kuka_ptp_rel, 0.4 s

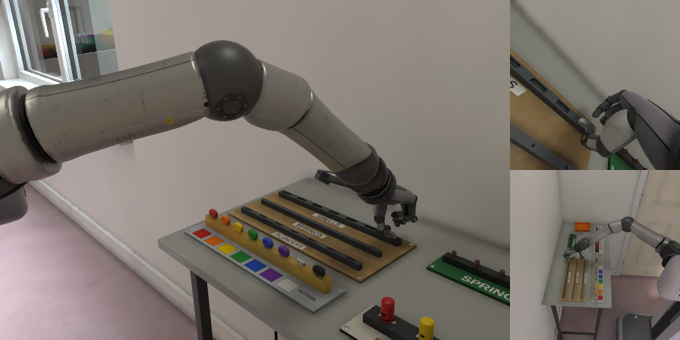R joints 109 29 22 66 100 10 -134, 670 -264 810, 10 0 -99, 99 -4 10, 6, tips 14 26 90, 15 53 92, 5 36 62, -8 34 55. Torso joints 717. Base. Camera 8 -771 1265, 54 75 -38, 80 -60 -5

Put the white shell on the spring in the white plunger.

PTP_REL {A1 -1.24, A2 -0.88, A3 -0.94, A4 -0.81, A5 -1.00, A6 -1.30, A7 2.05}
